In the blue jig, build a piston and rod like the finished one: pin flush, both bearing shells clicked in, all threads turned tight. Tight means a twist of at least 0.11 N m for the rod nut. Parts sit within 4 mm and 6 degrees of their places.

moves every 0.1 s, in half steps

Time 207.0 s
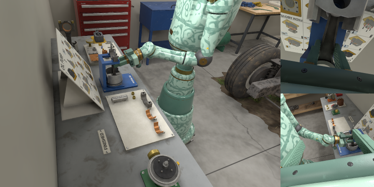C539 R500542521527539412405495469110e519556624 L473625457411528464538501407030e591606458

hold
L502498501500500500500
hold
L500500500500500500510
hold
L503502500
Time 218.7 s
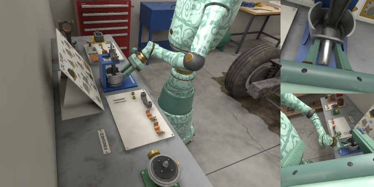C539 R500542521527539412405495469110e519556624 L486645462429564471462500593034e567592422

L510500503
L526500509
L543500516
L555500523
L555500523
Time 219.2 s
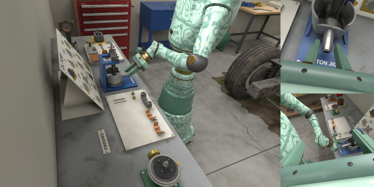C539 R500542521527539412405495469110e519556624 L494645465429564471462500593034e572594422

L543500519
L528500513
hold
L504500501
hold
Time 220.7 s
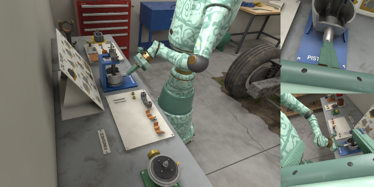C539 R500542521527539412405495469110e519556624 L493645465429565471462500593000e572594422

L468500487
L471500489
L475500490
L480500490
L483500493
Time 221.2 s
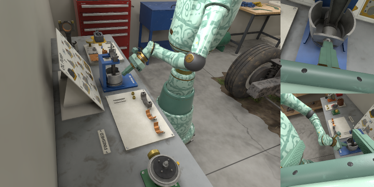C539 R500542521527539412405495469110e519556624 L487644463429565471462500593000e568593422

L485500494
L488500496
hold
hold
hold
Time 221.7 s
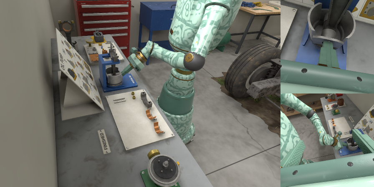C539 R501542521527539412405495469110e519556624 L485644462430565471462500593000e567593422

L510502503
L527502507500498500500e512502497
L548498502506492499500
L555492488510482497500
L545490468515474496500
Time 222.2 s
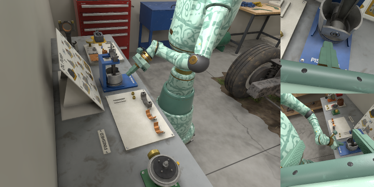C539 R500542521527539412405495469110e519556624 L494644462432567469456497590000e572593421

L530492452519468494500
L521492446519466494500
L520490448517468493500
L522488449517468493500
L523490448519466494500
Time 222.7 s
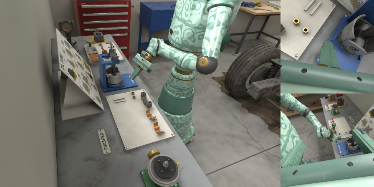C539 R500542521527539412405495469110e519556624 L500641449446576464432486572000e580593417

L523490448519466494500
L522492449519466494500
L522492449519466494500
L522494449519468494500
L522496449519468494500
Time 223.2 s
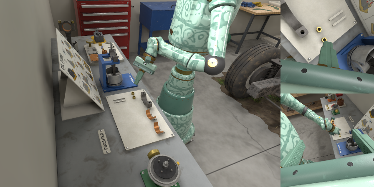C539 R500542521527539412405495469110e519556624 L506639435462585464413480545000e586591413

L522498449519466494500
L522498452517466493500
L522498452517468493510
L522500452519468494508
L520500452519468494514
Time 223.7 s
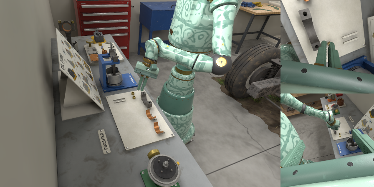C539 R500542521527539412405495469110e519556624 L512639421479593471402481509006e590588409

L521502451520466492500
L522504452519466494515
L521506454519468494500
L521506454519468494508
L520504455519468494500
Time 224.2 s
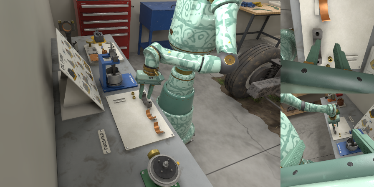C539 R500542521527539412405495469110e519556624 L517640408491598484404488476030e593583405

L520504455517468493500
L520504452517468493500
L520506455519468494500
L517504463515474496500
L512502474511480495500
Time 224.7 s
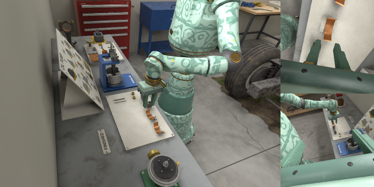C539 R500542521527539412405495469110e519556624 L522642397499600498413498450030e594580402

L505500486
L501500496503496500500
hold
hold
L502510501
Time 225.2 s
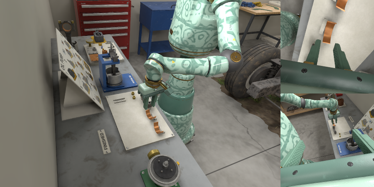C539 R500542521527539412405495469110e519556624 L522642396500600501415500447030e594579401

L500522503498502499500
L500532503
L502536501
L500532500
L500522500e499516514
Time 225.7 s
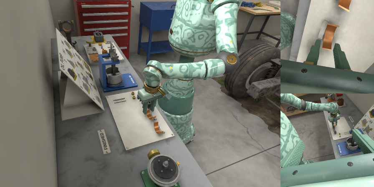C539 R500542521527539412405495469110e519556624 L522650396501600500415501448030e593582404

L500512500
hold
hold
L502498501500500500469
hold
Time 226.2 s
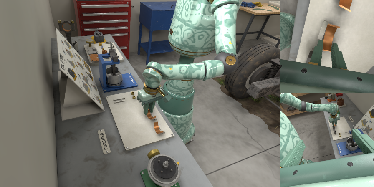C539 R500542521527539412405495469110e519556624 L522651397501600500415500448020e593584405

hold
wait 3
L495492496
L487486493
L475488490
L469498488
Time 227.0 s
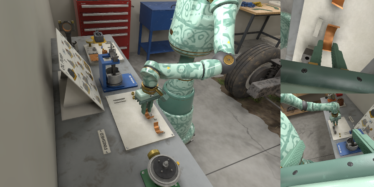C539 R500542521527539412405495469110e519556624 L520649395501600500415500448020e590583405

L477506491
L491510496499500502510
L498506499499500502508
hold
L500500500
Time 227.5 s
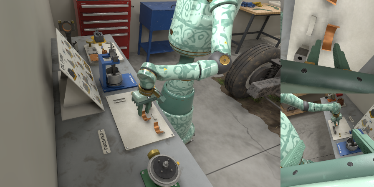C539 R500542521527539412405495469110e519556624 L517651394500600500415500448028e587584406

hold
hold
hold
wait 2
L500486500
L501474498500500500504
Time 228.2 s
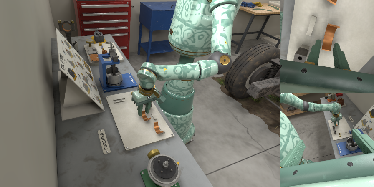C539 R500542521527539412405495469110e519556624 L516650394500600500415500448028e587584405

L507462490
L514460481
L514466478
L512480484
L504490491
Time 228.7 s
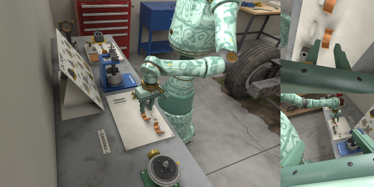C539 R500542521527539412405495469110e519556624 L519642390500600500415500448032e590579401

L502498497
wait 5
L500500500
hold
hold
L503516500500502500500
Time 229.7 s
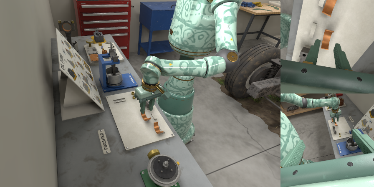C539 R500542521527539412405495469110e519556624 L519642389500600500415500448032e590579400

L503532500
L502542501502502501500
L500544500502502501500e494522523
L500540500
L500530500
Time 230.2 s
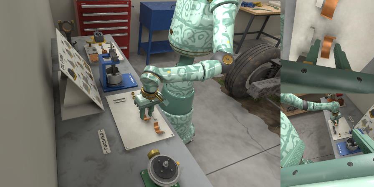C539 R500542521527539412405495469110e519556624 L519652389500600501414500449032e588583405

L502518501
hold
hold
L500498500498500499468
hold
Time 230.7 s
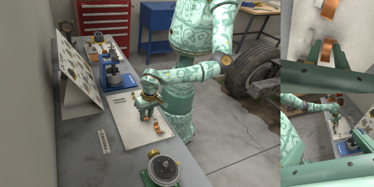C539 R500542521527539412405495469110e519556624 L519654389500600500414500449020e588584406

L500498500500500500500
hold
hold
hold
L500482500
L500464503
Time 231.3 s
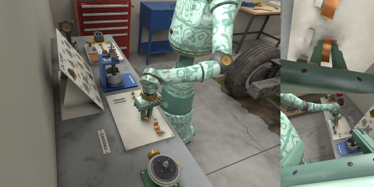C539 R500542521527539412405495469110e519556624 L519653389500600500414500449020e588584405

L502450514500502500500
L502446531500504500500
L503446557500510500500
L503458581502514501500e512498497
L503482591503514500500e506510509
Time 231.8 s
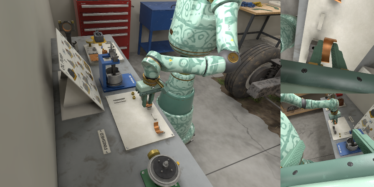C539 R500542521527539412405495469110e519556624 L520640400499600500411499455020e592580402

L504506587501514498500e499520519
L502512566500510500500
L501512543500506500500
L502506521
hold
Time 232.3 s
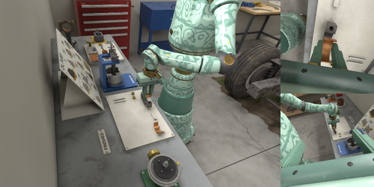C539 R500542521527539412405495469110e519556624 L521642415500600500408500462020e592584405

hold
hold
L500512500
L499526502
L499532502
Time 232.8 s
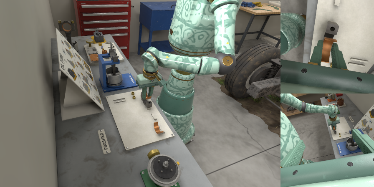C539 R500542521527539412405495469110e519556624 L521645416500600500407500462020e592585406

L500530500
L500526500
L500518500500500500510
L501510498500500500507
hold
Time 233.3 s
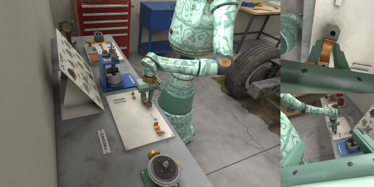C539 R500542521527539412405495469110e519556624 L520651415500600500407500462027e591587409

hold
L502496501
L500490500
L500484500501502498500
hold
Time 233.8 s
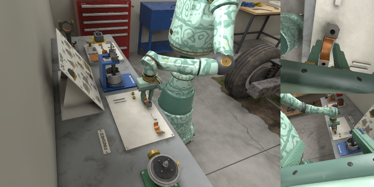C539 R500542521527539412405495469110e519556624 L520649415501600500407501463027e591586408

L500496500
hold
L502498501500498500472
hold
L500500500500500500500
L500500500
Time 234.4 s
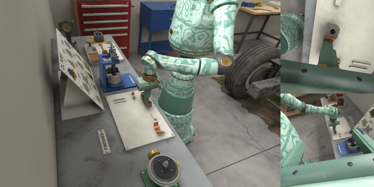C539 R500542521527539412405495469110e519556624 L520649416501600500407501462000e591586408

L500504500
L500510500e502508511
L500516500
L502518501
L503522500
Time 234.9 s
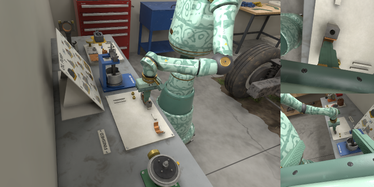C539 R500542521527539412405495469110e519556624 L520650416500600500407501462000e591587409

L503528500
L503530500
hold
L503522500
L503506500
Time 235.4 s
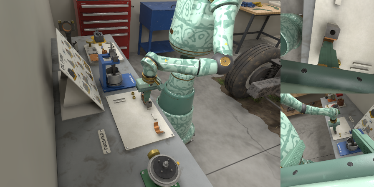C539 R501542521527539412405495469110e519556624 L520650416500600500407500462000e591587409

L503490500
L502478501
L502474501
L500484500
hold
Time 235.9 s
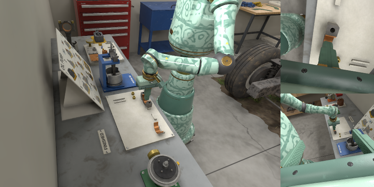C539 R500542521527539412405495469110e519556624 L520647416501600500407501462000e591586407

hold
hold
L503484500
L503470492
L509464467e512480479
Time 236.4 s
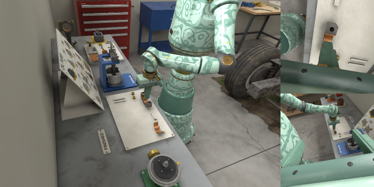C539 R500542521527539412405495469110e519556624 L521644415501600500407501462000e591584406

L516466440500502500500e522472474
L525472422e527466470
L527480411500504500514e527466473
L528492407e524474480
L527504408500502500532e518484488
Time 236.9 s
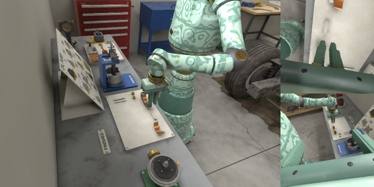C539 R500542521527539412405495469110e519556624 L525637397500600501407501464011e598576399

L524514416499502502500e511492495
L521518426e506498499
L516516447498502499500
L511510468498502499500
L505504484
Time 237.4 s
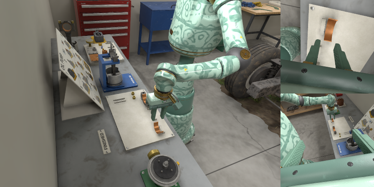C539 R500542521527539412405495469110e519556624 L531641379500600501406501466032e599575398

hold
hold
hold
hold
L502512501
L499524502
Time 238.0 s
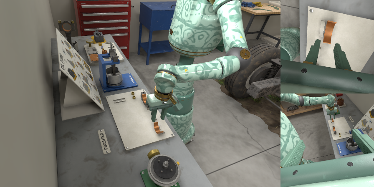C539 R500542521527539412405495469110e519556624 L531642377500600500406500466032e599576399

L499534502
L498536499
L500532500
L500522500
L502512501
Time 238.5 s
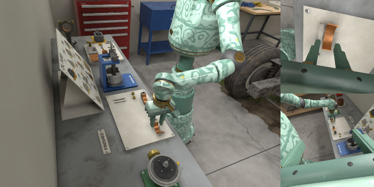C539 R500542521527539412405495469110e519556624 L531651377500600500406500466032e596579401

L502504501
hold
L501498498500500500468
hold
hold
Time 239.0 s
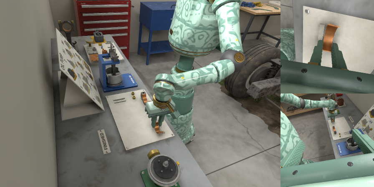C539 R500542521527539412405495469110e519556624 L531651377500600501406500466020e597579401

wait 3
L496492499
L492488497
L483490493
L479498492
L482504494
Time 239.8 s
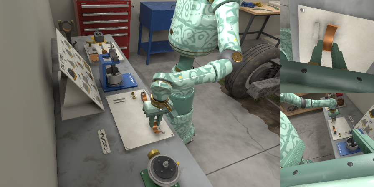C539 R500542521527539412405495469110e519556624 L528650376500600501406500466020e593579401

L492510497500500500510
L500508500499500502508
L502502501
hold
hold
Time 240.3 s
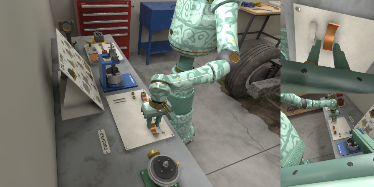C539 R500542521527539412405495469110e519556624 L527651376500600500406500466028e592580401

hold
hold
L501486498
L502474497500500500504e504494495
L505462489
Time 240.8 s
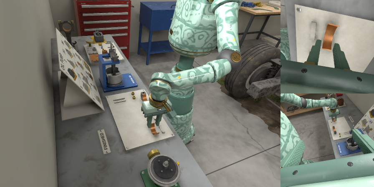C539 R500542521527539412405495469110e519556624 L527649375500600500406500466030e593579401

L508460481501500498504
L509468477
L507480480
L505490489
hold
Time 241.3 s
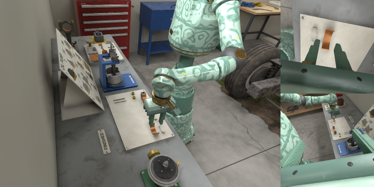C539 R500542521527539412405495469110e519556624 L528642371500600500406501466034e594575398

hold
hold
L500500500
hold
hold
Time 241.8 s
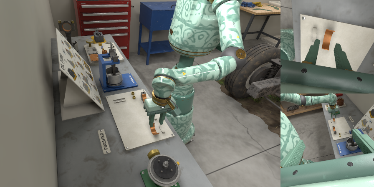C539 R500542521527539412405495469110e519556624 L528642371500600500406501466034e594575398

hold
hold
L501516498
L501532496499504502500
L501542496
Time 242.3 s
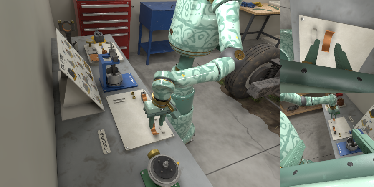C539 R500542521527539412405495469110e519556624 L528645370500600500406500467034e593577399

L501546498500502500500
L500542500
L500532500
L500516500
hold
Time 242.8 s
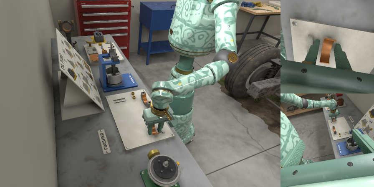C539 R500542521527539412405495469110e519556624 L528654370500600501405500468034e590580402

hold
L500498500500500500466
hold
hold
L502500501
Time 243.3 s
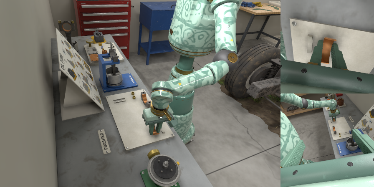C539 R500542521527539412405495469110e519556624 L528654370500600501405500468020e590580402

hold
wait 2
L500482500
L500462503
L493448517
L483446537e510490493
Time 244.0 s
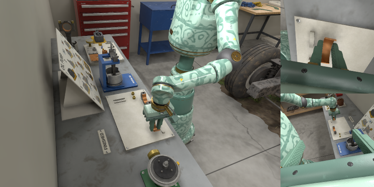C539 R500542521527539412405495469110e519556624 L528648371500600500405500468020e592578400

L471446561500498500500e502496497
L463452582e493500500
L457456594
L455456596502498501500
L457456594
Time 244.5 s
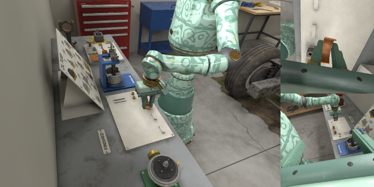C539 R500542521527539412405495469110e519556624 L519636390500600500406500467020e590577399

L455454596
L455454596503498500500e448506507
L455454596e442506512
L454454598502498501500e436504513
L455454596500498500500e431498514
